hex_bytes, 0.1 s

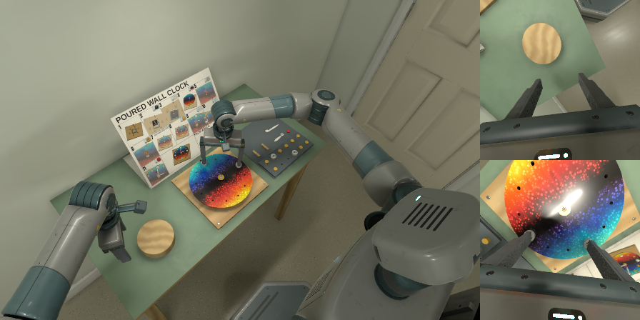R 4 931 659, 0 100 0, -100 0 1, 124. L -260 825 289, 0 100 0, 36 0 -93, 80. Base. Camera 980, 7 81 58, 100 -8 0

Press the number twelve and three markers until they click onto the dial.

80880183E8008008000778018057FD8008008005FF800800800
